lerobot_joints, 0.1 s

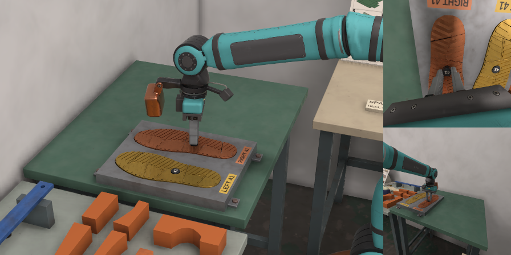R joints -6 -8 114 4 75 -16, 555 71 52, -2 7 -100, -37 93 7, 20. Camera -86 1304 930, 40 -76 -52, -89 -46 -1
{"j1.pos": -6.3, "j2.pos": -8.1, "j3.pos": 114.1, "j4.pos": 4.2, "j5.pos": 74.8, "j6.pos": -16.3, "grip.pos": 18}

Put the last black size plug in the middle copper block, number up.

{"j1.pos": -6.3, "j2.pos": -8.0, "j3.pos": 114.6, "j4.pos": 4.2, "j5.pos": 74.2, "j6.pos": -16.4, "grip.pos": 0}
